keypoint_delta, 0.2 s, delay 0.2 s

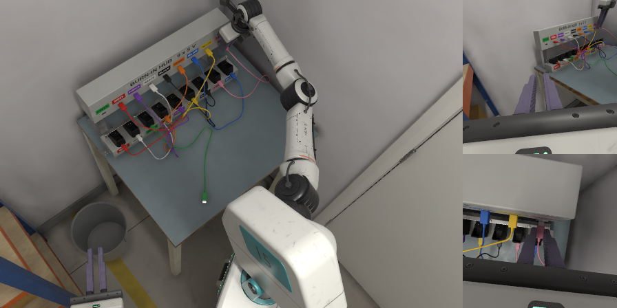R 118 1296 975, -18 96 22, 76 0 65, 16. L -242 1289 242, -18 16 97, 98 3 17, 16. Base. Camera 2254, 10 91 40, 99 -10 0

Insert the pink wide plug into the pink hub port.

R491501509510498514486498493 L500500500 B500500500
